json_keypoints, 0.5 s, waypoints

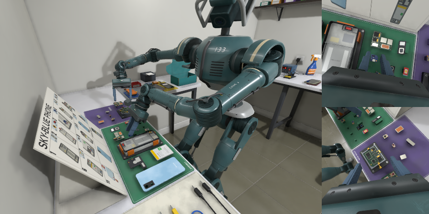R 461 -334 84, 22 53 -82, 93 -38 1, 83. L 523 -69 27, 54 0 -84, 0 -100 0, 29. Base. Camera 696 536 454, -45 -77 -45, -86 51 -2
{"right": {"points": [434.6, -397.4, 182.6, 413.4, -314.5, 83.9, 508.9, -353.4, 84.6]}, "left": {"points": [458.2, -68.7, 128.4, 522.7, -93.2, 27.2, 522.5, -44.2, 27.1]}, "base": [0.0, 0.0, 0.000]}

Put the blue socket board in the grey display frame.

{"right": {"points": [434.7, -397.2, 182.5, 413.5, -314.3, 83.9, 508.9, -353.2, 84.5]}, "left": {"points": [458.4, -67.4, 115.7, 522.6, -92.4, 14.5, 522.9, -43.4, 14.4]}, "base": [-0.1, -0.2, 0.000]}
